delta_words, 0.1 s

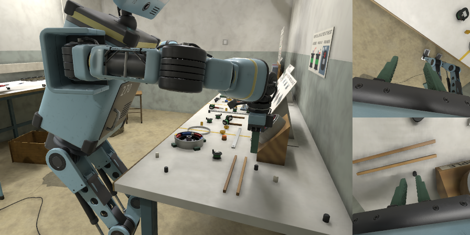R 253 304 700, 0 100 0, 37 0 93, 21. L 44 215 1369, -1 100 0, -3 0 -100, 58. Base. Camera 385, 0 28 96, 100 0 0

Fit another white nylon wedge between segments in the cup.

R right 22 down 8 near 34 tipaway 0 L right 0 B500500500
